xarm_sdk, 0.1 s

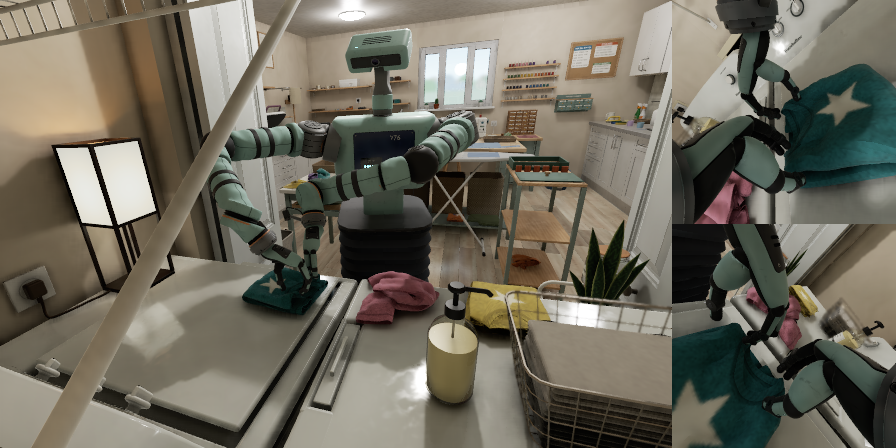R 475 -235 69, 0 0 -100, 13 99 0, 35, tips 12 15 104, 18 63 106, 3 63 105. L 387 -203 63, 0 0 -100, -99 -13 0, 35, tips 12 -15 105, 18 -63 106, 4 -64 105. Base. Camera 1126 -58 470, -93 -10 -35, -8 99 -6
right.set_servo_cartesian([474.8, -234.7, 69.0, -179.7, -0.2, 172.3])
right.set_gripper_position(370)
right.move_thumb(12.5, 15.3, 104.5)
right.move_index(18.0, 63.0, 105.5)
right.move_middle(3.3, 62.9, 105.3)
left.set_servo_cartesian([386.8, -202.7, 63.4, 180.0, -0.1, -82.6])
left.set_gripper_position(371)
left.move_thumb(12.4, -15.4, 104.6)
left.move_index(17.6, -62.7, 105.6)
left.move_middle(3.6, -63.6, 105.2)
base.move(0.0, 0.0, 0.0)

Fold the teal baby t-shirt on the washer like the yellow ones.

right.set_servo_cartesian([475.2, -234.5, 65.9, -179.7, -0.2, 172.3])
right.set_gripper_position(372)
right.move_thumb(12.6, 15.0, 104.5)
right.move_index(18.0, 62.4, 105.5)
right.move_middle(3.6, 63.2, 105.4)
left.set_servo_cartesian([387.3, -202.7, 60.7, 179.9, 0.0, -82.6])
left.set_gripper_position(372)
left.move_thumb(12.5, -15.2, 104.6)
left.move_middle(3.6, -63.7, 105.2)
